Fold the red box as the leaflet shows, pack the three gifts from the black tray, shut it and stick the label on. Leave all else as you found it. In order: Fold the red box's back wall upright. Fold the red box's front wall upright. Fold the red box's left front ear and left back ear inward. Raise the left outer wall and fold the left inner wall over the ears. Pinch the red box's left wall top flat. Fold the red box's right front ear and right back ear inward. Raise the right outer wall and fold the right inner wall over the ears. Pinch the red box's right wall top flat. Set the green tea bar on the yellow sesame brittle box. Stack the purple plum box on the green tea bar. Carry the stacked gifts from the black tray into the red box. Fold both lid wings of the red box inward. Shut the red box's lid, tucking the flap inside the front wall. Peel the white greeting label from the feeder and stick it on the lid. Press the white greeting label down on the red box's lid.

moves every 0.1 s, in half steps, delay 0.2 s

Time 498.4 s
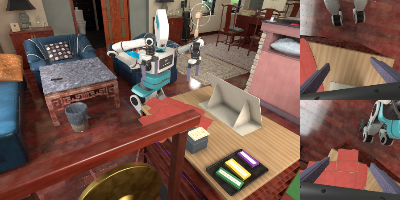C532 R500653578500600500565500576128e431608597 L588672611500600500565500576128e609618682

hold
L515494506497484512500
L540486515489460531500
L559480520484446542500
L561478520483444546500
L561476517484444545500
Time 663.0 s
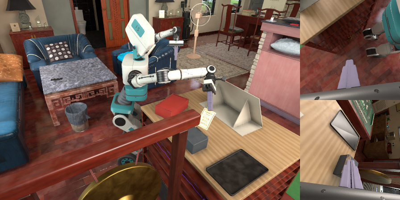C532 R589662481494559419456426449000e518625519 L560658682500595469400500501000e511625750

R501494612499432509500
R502494622498428511500
R501496626498424511500
R500498628499424512500
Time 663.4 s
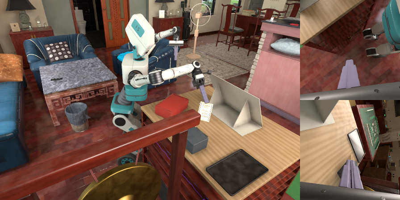C532 R589660504530558424489423437000e506625512 L560658682500595469400500501000e511625750

R499498630499424512500
R498496631499424512500
R494496634499424512500
R493498635498422511500
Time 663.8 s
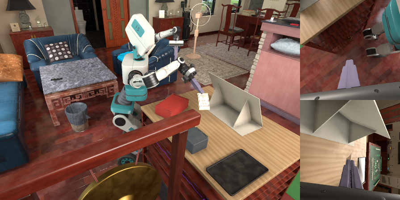C532 R588659533563560451531422445000e499627507 L560658682500595469400500501000e511625750

R490498636498422511500
R488496635499424512500e497500498
R487496636499422512500e505496503
R487496612499436509500e511498505
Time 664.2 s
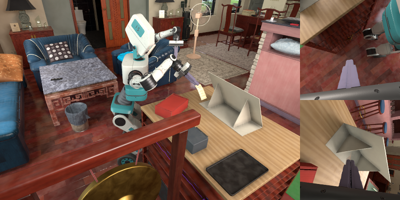C532 R585659566575566496564426479000e497628505 L560658681500595469400500501000e511625750

R493498556501468503500e507500504
R502500516502490501500
hold
R500500500
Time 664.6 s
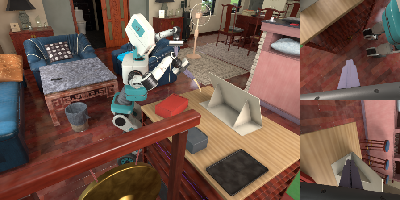C532 R583658581571569516570428500000e499628506 L560658682500595469400500501000e511625750

B499500498
B497500492
B494500484
B491500475
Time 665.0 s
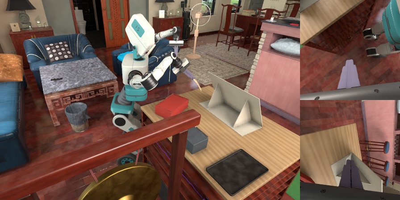C532 R583658580571569517570429499000e497628506 L560658681500595469400500501000e512625750

B487500466
R499500497 L499500497 B484501457
B481501450
B479501443
